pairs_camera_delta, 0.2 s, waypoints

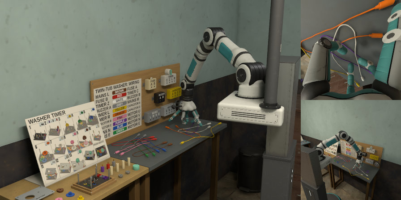R 240 149 2385, 3 98 21, 57 -19 80, 40, tips 0 -28 133, 113 -37 129, 17 23 133, -16 23 133, -112 -36 130. Base. Camera 721, 0 -97 -22

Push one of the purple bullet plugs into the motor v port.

position x=-22 y=-12 z=-7 rotation rx=-0.1 ry=-13.2 rz=-0.6 thumb thumb_x=+0 thumb_y=+0 thumb_z=+0 index index_x=+0 index_y=+0 index_z=+0 middle middle_x=+0 middle_y=+0 middle_z=+0 ring ring_x=+0 ring_y=-1 ring_z=-1 little little_x=-2 little_y=-1 little_z=-2 | base forward=+0 left=+1 turn_left=+0.0
